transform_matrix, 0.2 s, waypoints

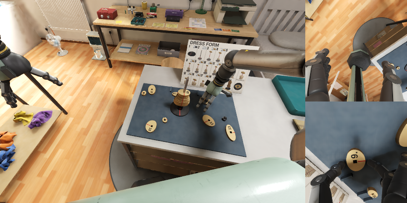R 546 -448 37, 7 8 -99, -69 72 1, 56, tips 0 -38 145, 23 102 129, 0 36 147, -23 103 129. L 495 343 333, 1 1 -100, 40 -92 0, 126, tips 0 76 145, 23 -74 147, 0 -74 147, -23 -74 147. Base. Camera 98 -14 682, 60 -11 -79, -19 -98 0
right matrix: -0.720 -0.691 0.067 0.546 -0.687 0.723 0.076 -0.448 -0.101 0.009 -0.995 0.037; gripper: 0.056; thumb: 0.000 -0.038 0.145; index: 0.023 0.102 0.129; middle: 0.000 0.036 0.147; ring: -0.023 0.103 0.129
left matrix: 0.915 0.403 0.008 0.495 0.403 -0.915 0.006 0.343 0.010 -0.002 -1.000 0.333; gripper: 0.126; thumb: 0.000 0.076 0.145; index: 0.023 -0.074 0.147; middle: 0.000 -0.074 0.147; ring: -0.023 -0.074 0.147
base: 0.000 0.000 0.000

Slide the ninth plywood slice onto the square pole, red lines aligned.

right matrix: -0.719 -0.691 0.069 0.546 -0.687 0.723 0.076 -0.447 -0.102 0.008 -0.995 0.028; gripper: 0.047; thumb: 0.000 -0.033 0.145; index: 0.023 0.103 0.130; middle: 0.000 0.031 0.147
left matrix: 0.915 0.403 0.008 0.495 0.403 -0.915 0.005 0.343 0.010 -0.001 -1.000 0.332
